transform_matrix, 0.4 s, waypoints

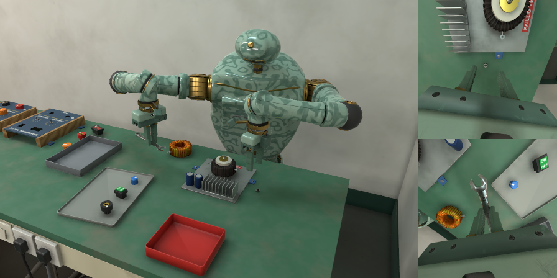R 499 -353 131, 0 0 -100, 77 -63 0, 13. L 550 12 101, 0 -1 -100, -87 50 0, 47. Base. Camera 1553 11 694, -88 -13 -45, -15 99 0
right matrix: 0.634 0.774 0.000 0.499 0.774 -0.634 -0.003 -0.353 -0.002 0.001 -1.000 0.131; gripper: 0.013
left matrix: -0.498 -0.867 -0.004 0.550 -0.867 0.498 -0.008 0.012 0.008 -0.001 -1.000 0.101; gripper: 0.047
base: 0.000 0.000 0.000

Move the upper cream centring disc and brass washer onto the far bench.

right matrix: 0.634 0.774 0.000 0.499 0.774 -0.634 -0.002 -0.353 -0.002 0.001 -1.000 0.131; gripper: 0.000
left matrix: -0.499 -0.867 -0.012 0.493 -0.867 0.499 -0.010 -0.078 0.015 0.005 -1.000 0.113; gripper: 0.072
